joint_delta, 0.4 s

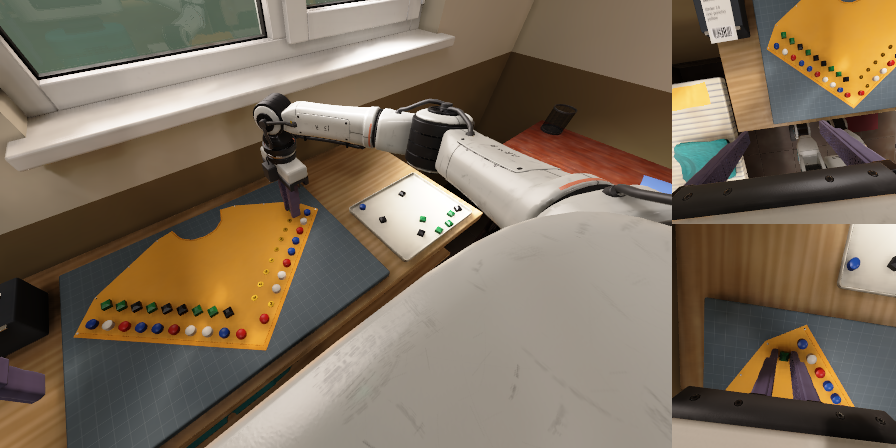R joints 75 31 -79 64 -103 87 -58, 581 -241 833, 0 0 -100, -100 0 0, 22. L joints 104 59 -81 126 -71 102 -110, 340 230 1040, 0 0 -100, 0 -100 0, 128. Torso joints 357. Base. Camera 132 -47 1322, 52 -39 -76, -60 -80 0

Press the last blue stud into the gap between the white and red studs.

R511505504510505513506500 L500500500501500500500500 B500500500
